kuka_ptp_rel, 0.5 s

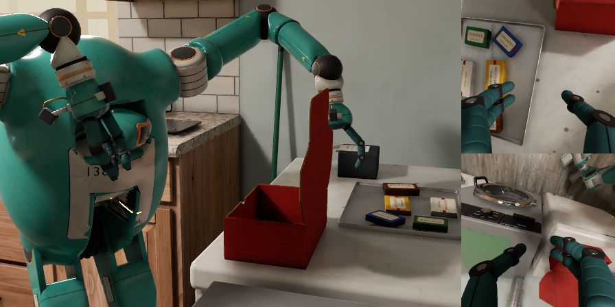R joints 93 71 -54 130 95 -82 -62, 398 -115 206, 24 26 -94, -80 59 -4, 37, tips 0 -28 145, 12 27 146, -12 27 146. L joints 84 128 -90 124 -77 50 -127, 327 490 101, 27 -7 -96, -72 -67 -16, 74, tips 0 46 146, 12 -45 147, -12 -45 147. Torso joints 462. Base. Camera 1234 -485 435, -79 57 -23, 59 81 -1

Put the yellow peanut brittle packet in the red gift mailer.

R: PTP_REL {A1 0.00, A2 0.04, A3 0.02, A4 0.06, A5 0.01, A6 0.01, A7 0.03}
R: GRIP(37.4)
L: PTP_REL {A1 -1.22, A2 -19.59, A3 2.37, A4 -31.46, A5 6.84, A6 10.52, A7 -14.16}
L: GRIP(76.1)
